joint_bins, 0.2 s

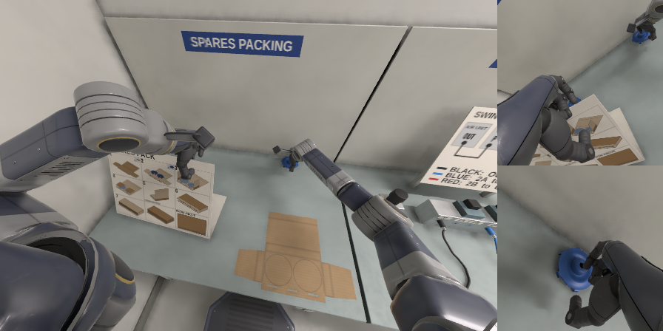R joints 11 61 -67 43 32 -52 39, 702 -105 33, 0 0 -100, 100 -2 0, 29, tips 16 17 107, 16 77 107, 6 44 74, -10 40 66, -22 39 60. L joints 63 96 -55 130 83 -98 64, 378 196 333, 0 0 -100, -100 0 0, 29, tips 16 -17 107, 16 -77 108, 6 -44 75, -10 -40 66, -22 -39 60. Torso joints 649. Base. Camera 113 14 658, 66 11 -75, 16 -99 0

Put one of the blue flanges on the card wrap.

127 128 129 127 128 129 131 77 128 128 128 128 128 128 128 128 128 128 128 128 128 128 128 128 128 128 128 128 128 128 77 128 128 128 128 128 128 128 128 128 128 128 128 128 128 128 128 128 128 128
